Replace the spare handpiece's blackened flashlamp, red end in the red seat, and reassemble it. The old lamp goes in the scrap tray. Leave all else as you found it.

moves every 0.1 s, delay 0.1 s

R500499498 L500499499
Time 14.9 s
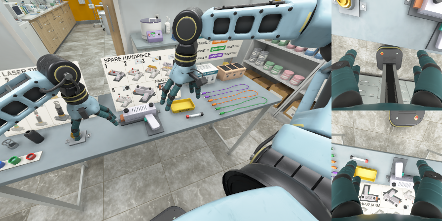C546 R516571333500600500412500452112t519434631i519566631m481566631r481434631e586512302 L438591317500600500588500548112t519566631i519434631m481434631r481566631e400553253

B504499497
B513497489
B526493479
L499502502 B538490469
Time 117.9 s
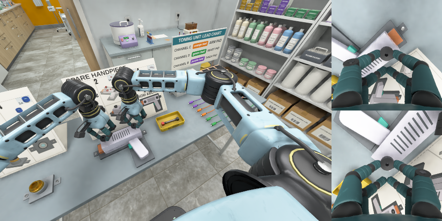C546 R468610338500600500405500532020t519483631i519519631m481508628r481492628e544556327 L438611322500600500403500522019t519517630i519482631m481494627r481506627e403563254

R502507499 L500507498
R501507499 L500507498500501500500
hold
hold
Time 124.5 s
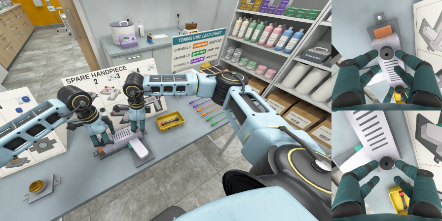C546 R471614335491600496459500591031t518476631i519524631m481523631r481477631e552558328 L441613319509600504450500587031t518523631i519476631m481477631r481524631e399563250

R492499509501427500500 L493500507499428501500
R491499507501433499500 L492499505498433502500
R492499504502443499500 L493499503498442501500
R495499501502462499500 L495499502499462501500
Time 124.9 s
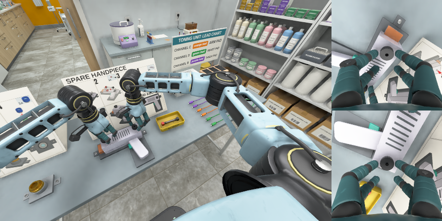C546 R469614338496600492411500545031t518476631i519524631m481523631r481477631e546558327 L438613321503600507407500536031t518523631i519476631m481477631r481524631e399563251

R498499500 L498500500
hold
L501500498500499500500
hold
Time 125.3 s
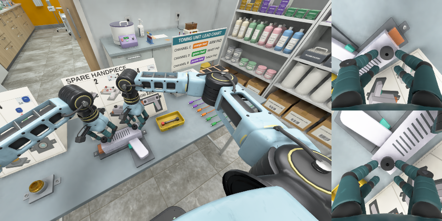C546 R468613338498600493404500529031t518476631i519524631m481523631r481477631e545557327 L438613322502600507402500519031t518523631i519476631m481477631r481524631e400564251

L500499499
hold
Rt500506500i500494500m500496500r500505500 Lt500495500i500505500m500505500r500495500
hold
R500499499500501500500t500506500m500496500r500505500 L501500499500501500500t500495500i500505500
R500499499500502500500t500506499i500499499m500496500r500505500 L501500499500502500500t500495500i500505500m500505500r500495500
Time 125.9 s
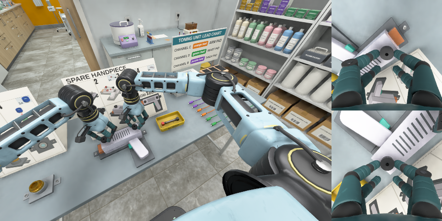C546 R468613338498600493404500530023t518481632i519520632m481520631r481481631e545557327 L438613322502600507402500520023t518519631i519480631m481481631r481519631e400563251

R501499498500505500500t500501499i500500499m500496500r500505500 L501500499500505500500t500499500i500505500m500505500r500495500
R502500498500513501500m500496500 L502499498501513500500i500501500m500502500r500498500
R504500497499525501500t500504499i500495499m500498499r500503499 L504499497502525500500t500494498i500508497m500506498r500494498
R506500495498543501500t500509497i500487496m500492497r500509496 L505499495502543499500t500489496i500515494m500512495r500488495
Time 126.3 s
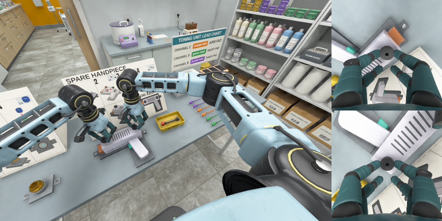C546 R469614338496600493409500542023t518481631i519520631m481516631r481485631e546558327 L438613321503600507405500532021t519519631i519481632m481485631r481515631e399563251

R508500492498558501500t500513496i500481494m500486494r500515494 L507499494502559499500t500486494i500520491m500517492r500483492
R508500490499569501500r500513494 L507499492501569498500t500487495m500513494
R506499488500573500500t500513495i500481493m500489495r500510495 L506499490501572499500t500486495i500521491m500509496r500491496
R504499487500574499500t500514495 L504499489500573500500
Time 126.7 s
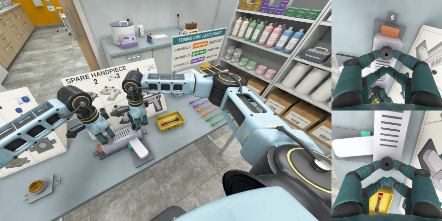C546 R471614335491600496460500592019t518483631i519518631m481507627r481495627e552558328 L440613319509600504451500587018t519517630i519482631m481494627r481506627e399563250

R501499487500574497500i500481492e499497500 L503500488500574502500
R498499487499574496500e490497500 L500500488500574503500
R495498488498574495500e484496500 L498500488501574504500
R493498489497574495500 L496500488503574505500
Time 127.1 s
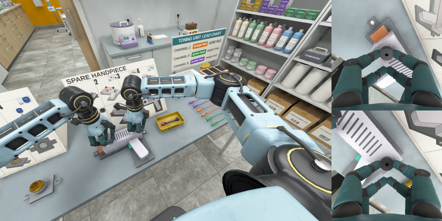C546 R471614331495600502543500590019t518483631i519518631m481507627r481495627e550558328 L441613316507600497534500594018t519517631i519482631m481494627r481506627e399562251

R491498491496574495500 L494500489505574505500
R490498494494574496500 L491501491506573505500
R490498496493574497500 L490501493506573504500
R490498498494574499500 L489500495506573502500
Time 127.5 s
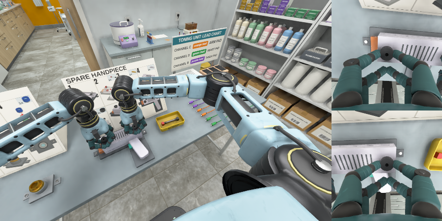C546 R468613329500600497597500526019t518483631i519518631m481507627r481495627e544558327 L438613313500600501593500536018t519517631i519483631m481494627r481506627e396560248

R490498501494574500500 L488500498506574501500
R490498503495574501500 L488500501506574499500
R492499505496574502500 L488500503505574498500
R493499507498574501500 L490500506503573498500
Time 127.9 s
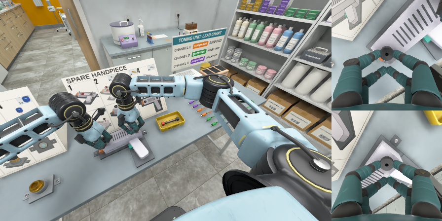C546 R464613330495600493583500444019t518483631i519518631m481507627r481495627e543560327 L435614313504600507588500452018t519517631i519483631m481494627r481506627e393560244

R495499508499574501500 L491500508502573499500
R497499509500574500500 L494500510501573500500
R499499509501572499500 L496499511500572501500
R500500509500566497500 L499499511500567502500
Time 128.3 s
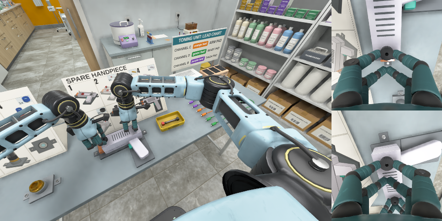C546 R462613333491600498512500401019t518483631i519518631m481507627r481495627e544560327 L432614316509600502522500402018t519517631i519483631m481494627r481506627e394560246

R502500507500557497500 L501499509500557503500
R502499504500538497500 L502499506501538502500
R502499501500520499500
hold
